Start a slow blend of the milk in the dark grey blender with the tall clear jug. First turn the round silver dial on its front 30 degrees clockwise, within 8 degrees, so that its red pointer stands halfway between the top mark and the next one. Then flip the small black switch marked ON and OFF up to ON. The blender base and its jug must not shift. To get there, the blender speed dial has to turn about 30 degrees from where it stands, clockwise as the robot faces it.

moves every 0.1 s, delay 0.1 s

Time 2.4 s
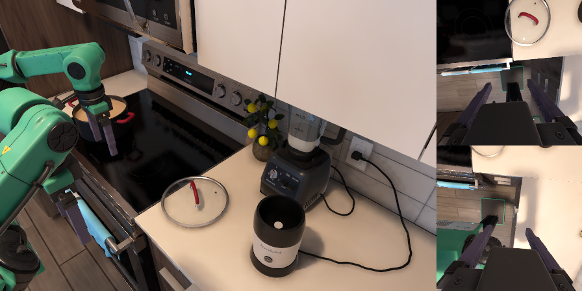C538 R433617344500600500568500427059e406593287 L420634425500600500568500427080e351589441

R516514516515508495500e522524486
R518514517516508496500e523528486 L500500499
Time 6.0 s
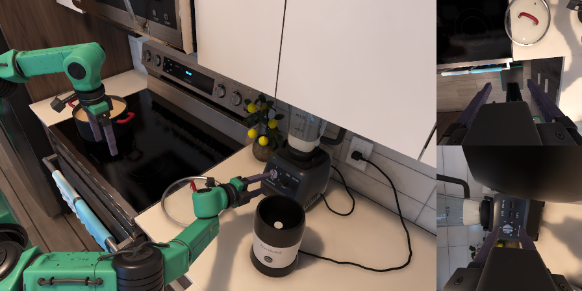C538 R537673427578528557480596481044e461634329 L421634425500600500568500427080e351589441

hold
R499499500
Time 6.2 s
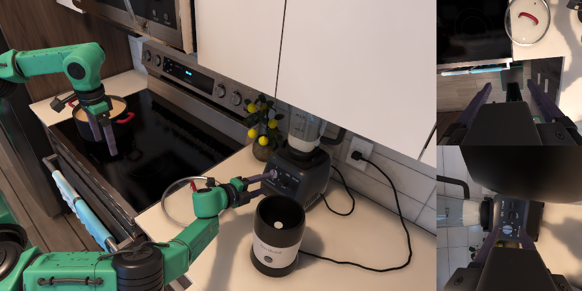C538 R537673427578528556480596481044e461634329 L421634425500600500568500427080e351589441

hold
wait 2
R497497499
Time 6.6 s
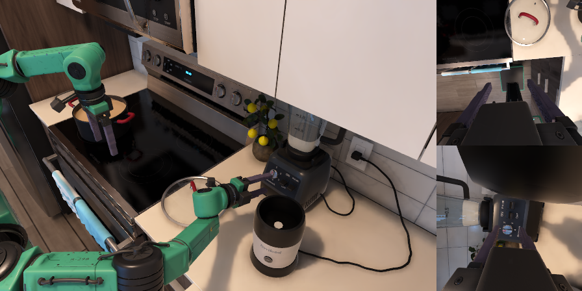C538 R537673427578528556480596481044e461634330 L421634425500600500568500427080e351589441

hold
hold
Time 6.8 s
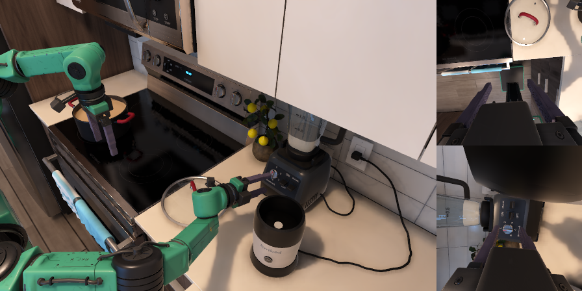C538 R536673427578528556480596481044e461634329 L421634425500600500568500427080e351589441

hold
R505503516499501500500
R511505531499502500500
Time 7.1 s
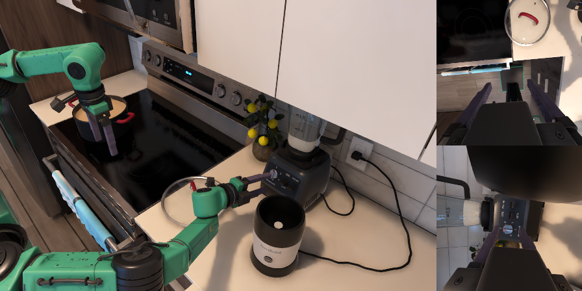C538 R537673427578528556480596481044e461634329 L421634425500600500568500427080e351589441

R510505531500502500500
R508504521
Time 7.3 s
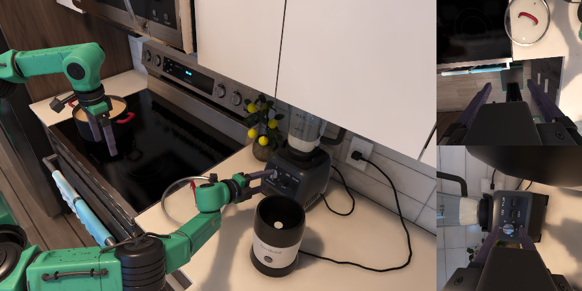C538 R540674433579528555479596480044e461636338 L421634425500600500568501427080e351589441

R506502511
R504500504
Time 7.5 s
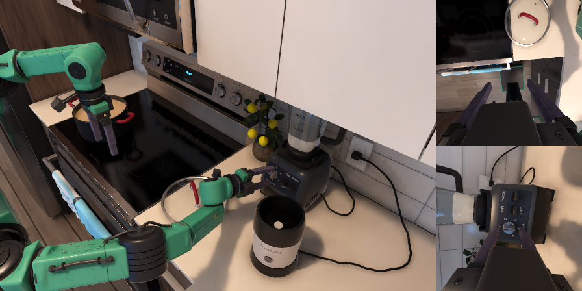C538 R542676439579528554479596481044e460638344 L421634426500600500568500427080e351589441

hold
R499498500
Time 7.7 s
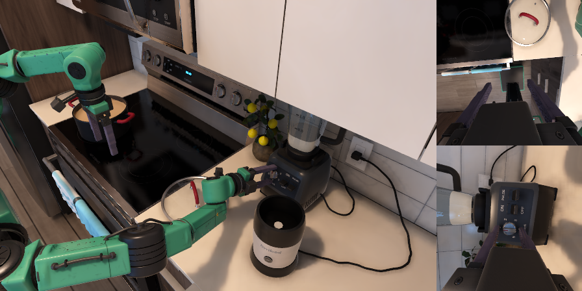C538 R543676440579528554479596481044e459639346 L421634426500600500568500427080e351589441

hold
R499499500
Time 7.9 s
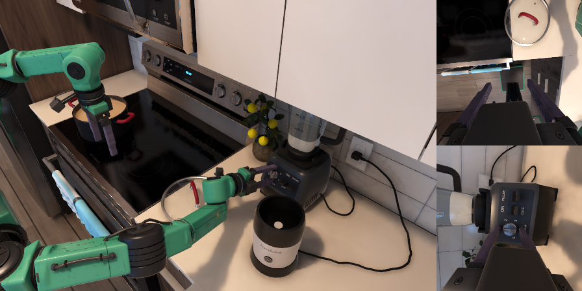C538 R543676440579528555479596481044e459639347 L421634425500600500568500427080e351589441

R499499500500501499481
hold
